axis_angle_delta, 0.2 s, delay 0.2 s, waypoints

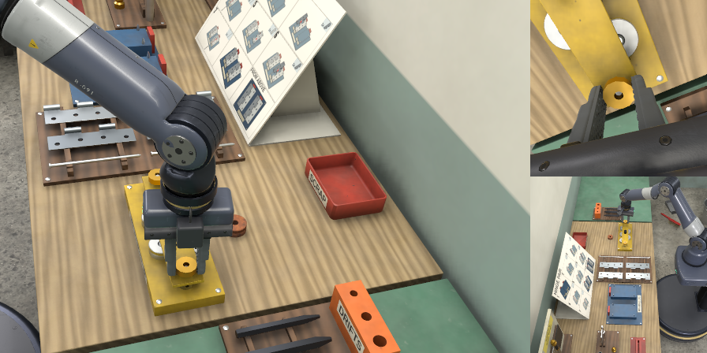R 512 -301 62, 0 0 -100, 99 -16 0, 29. Base. Camera 367 -879 719, 30 71 -64, 95 -31 10

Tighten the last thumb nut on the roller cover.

position: 0.0 0.0 0.0; rotation: 0.00 0.00 -1.00 55.3; gripper: 0.0
base: 0.0 0.0 0.0
